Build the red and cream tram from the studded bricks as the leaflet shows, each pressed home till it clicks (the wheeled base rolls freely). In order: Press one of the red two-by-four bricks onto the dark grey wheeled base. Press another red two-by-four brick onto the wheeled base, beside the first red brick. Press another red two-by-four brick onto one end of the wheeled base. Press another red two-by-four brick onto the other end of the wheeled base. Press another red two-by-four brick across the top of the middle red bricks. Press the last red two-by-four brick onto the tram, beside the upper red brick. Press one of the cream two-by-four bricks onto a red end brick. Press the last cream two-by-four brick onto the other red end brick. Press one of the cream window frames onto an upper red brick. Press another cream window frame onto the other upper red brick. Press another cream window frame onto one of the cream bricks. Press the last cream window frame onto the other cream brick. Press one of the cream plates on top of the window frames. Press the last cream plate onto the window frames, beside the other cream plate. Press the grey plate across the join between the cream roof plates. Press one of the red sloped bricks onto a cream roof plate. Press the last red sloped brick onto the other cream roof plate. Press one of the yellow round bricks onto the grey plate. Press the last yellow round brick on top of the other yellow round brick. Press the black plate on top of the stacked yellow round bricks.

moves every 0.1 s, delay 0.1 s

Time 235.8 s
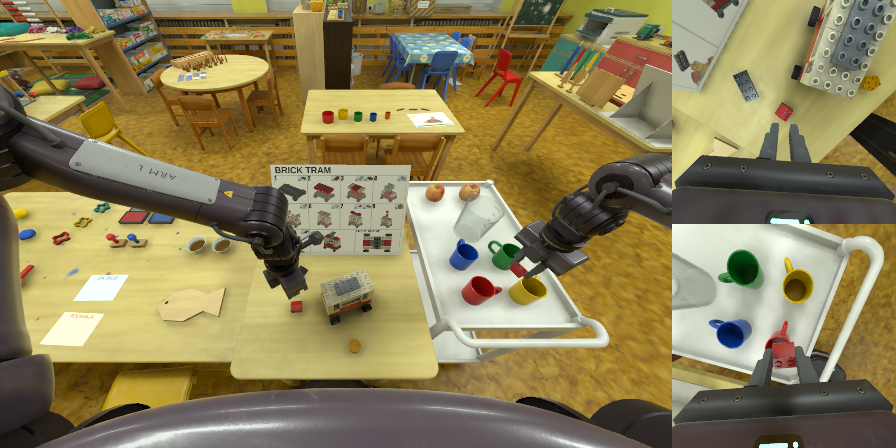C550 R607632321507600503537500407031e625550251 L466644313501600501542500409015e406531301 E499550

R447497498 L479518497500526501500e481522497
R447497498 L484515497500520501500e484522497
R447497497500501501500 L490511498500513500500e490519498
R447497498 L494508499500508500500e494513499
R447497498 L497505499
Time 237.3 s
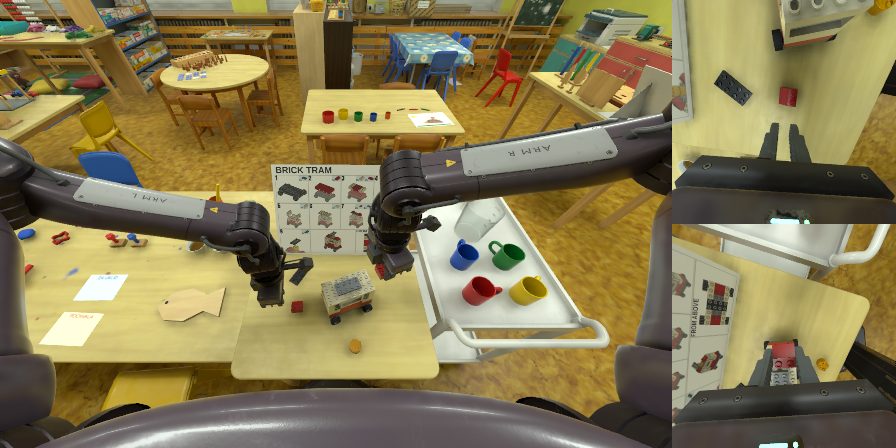C551 R524629320507600502535500406031e587530300 L459652312500600500509500400015e399541299 E499550

R482517498
R493516499
R499511499
R501506499e498501501
hold
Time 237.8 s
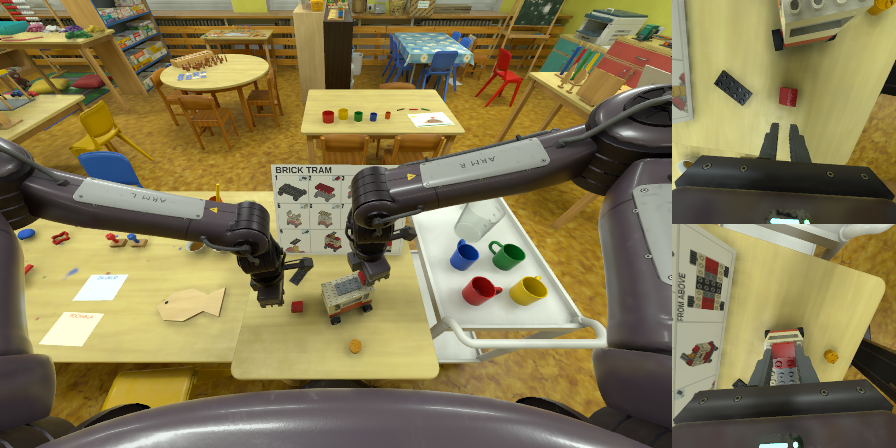C551 R516637319507600502534500406031e576535306 L459652312500600500509500400015e399541299 E499550

hold
hold
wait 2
R502499500 L501499499
R503500500 L502499499
hold
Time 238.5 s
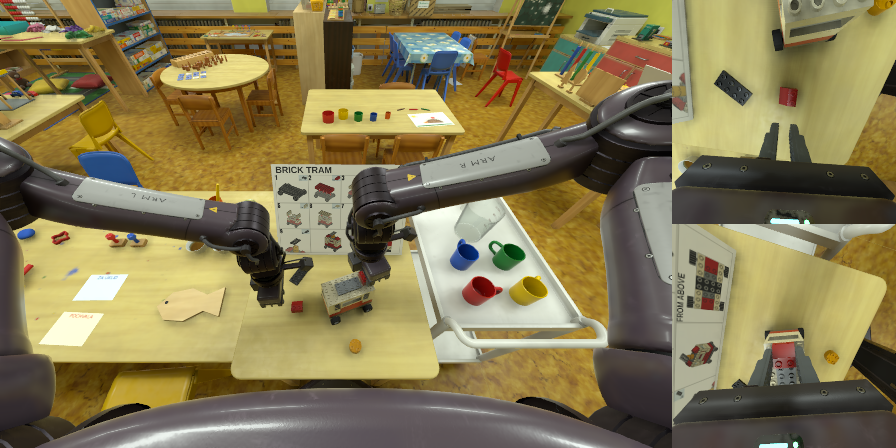C551 R517637320506600502534500406031e577534306 L459652312500600500509500400015e399541299 E499550

L501500499
hold
hold
R500499499
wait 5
R499500498
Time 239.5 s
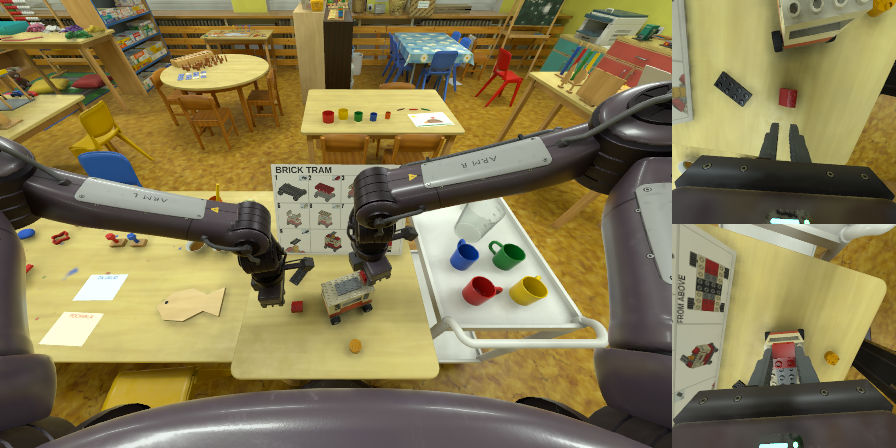C551 R517637320507600502534500406031e577534306 L459652312500600500509500400015e399541299 E499550

R498501498
R498501498
R498501498
hold
R499500498
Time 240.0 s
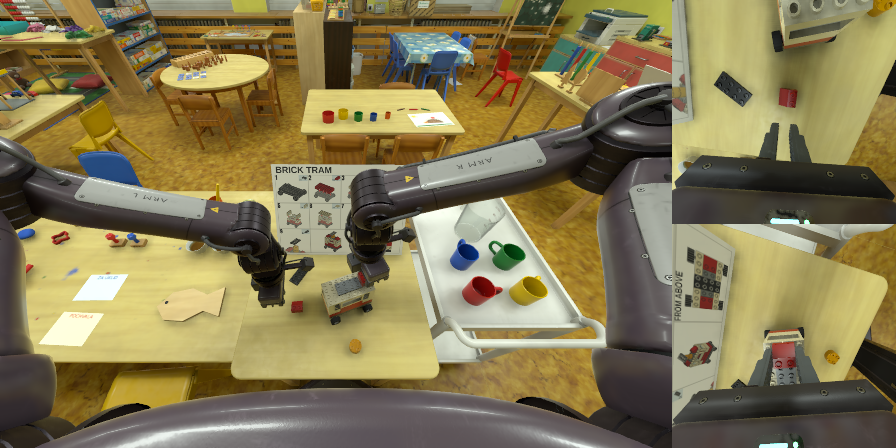C551 R516637319507600502534500406031e576535306 L459652312500600500509500400015e399541299 E499550

hold
R500500499
R500501499
R501503499
R501505499
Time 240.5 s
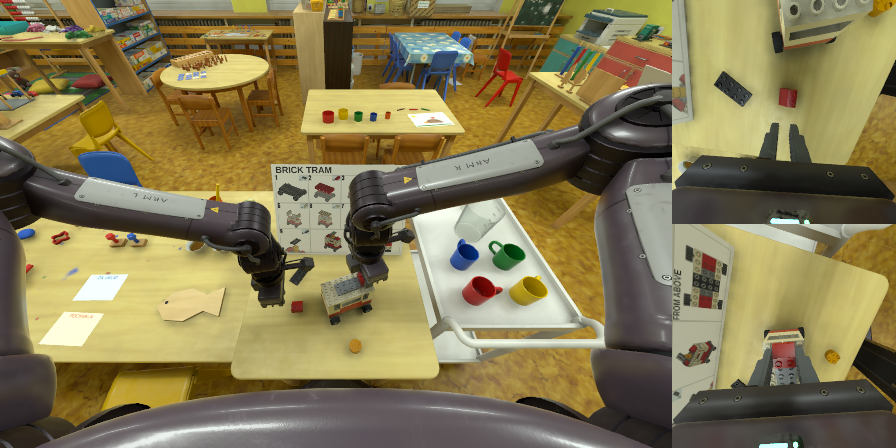C551 R515638319507600502534500406031e575535306 L459652312500600500509500400015e399541299 E499550

R501507499
R501510499
R501510499
R502511499
R502510500
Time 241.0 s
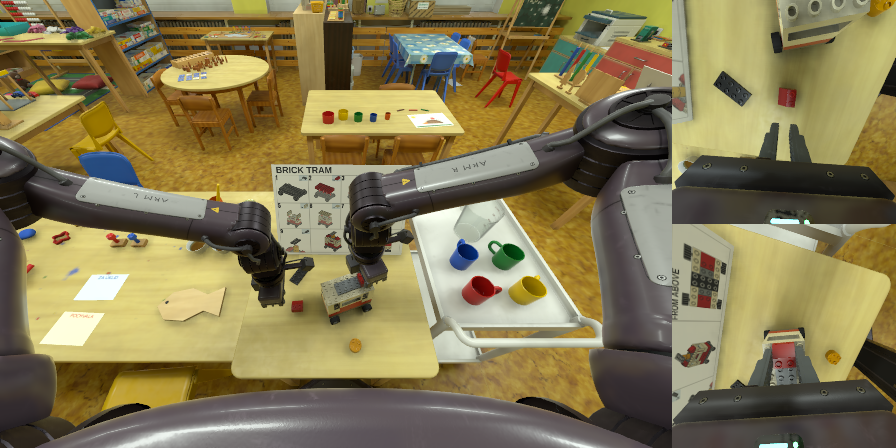C550 R515639320506600502534500406031e575536308 L459652313500600500509500400015e399542300 E499550

R502506500
R502502499
R501501499
hold
R500501499501500500500
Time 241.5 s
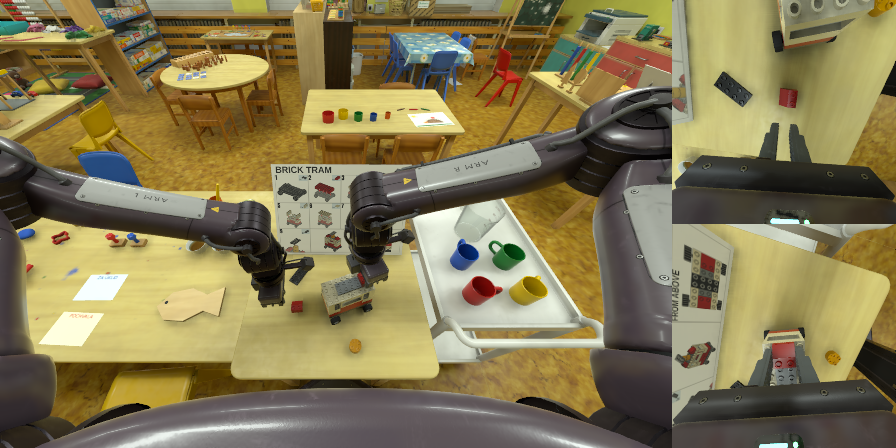C551 R516639319507600502534500406031e575536307 L459652313500600500509500400015e399541299 E499550

hold
R501501499
R501501499500500500513
hold
hold
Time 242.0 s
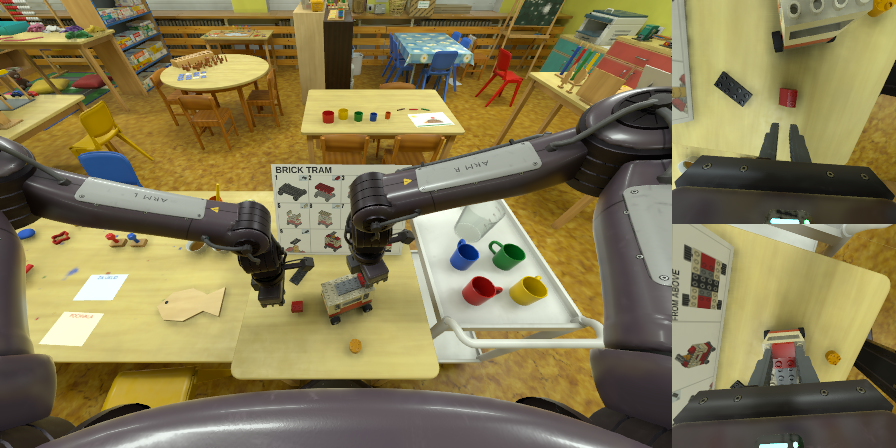C551 R516639319506600502534500406031e576536307 L459652313500600500509500400015e399541299 E499550

hold
hold
hold
R501498499
R501493499501499499500 L506501498
R502485499501496499500 L512503496
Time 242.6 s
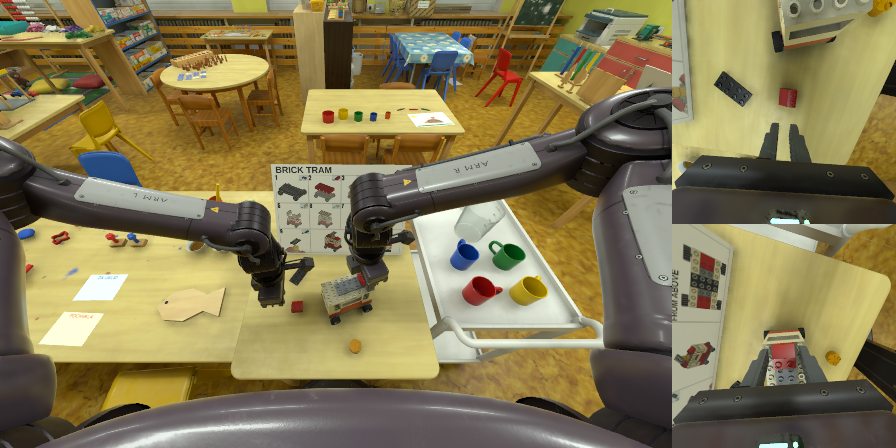C551 R516639319507600502534500406044e576536307 L459652312500600500509500400015e399541299 E499550

R506476498501488499500 L518506495
R510469496501479498500e509476489 L520508495
R513468495502472498500e511473485 L515508496
R513471495502469498500e512472482 L508506497
R513478495503468498500e511472480 L503503498
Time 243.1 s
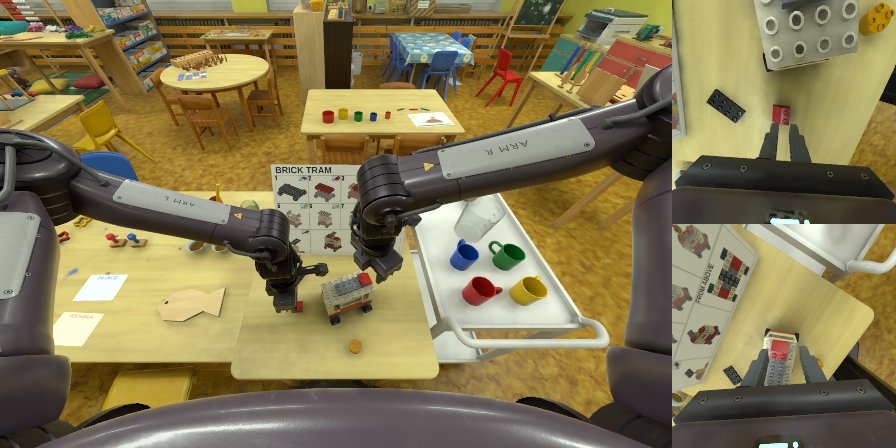C551 R519626318508599508561501421044e580526301 L467656311500600500509500400015e406545304 E499550

R512483495503468498500 L500501499
R512488495503468498500
R513492495504468499500e526502485
R513495495504468500500
R512497495504468500500
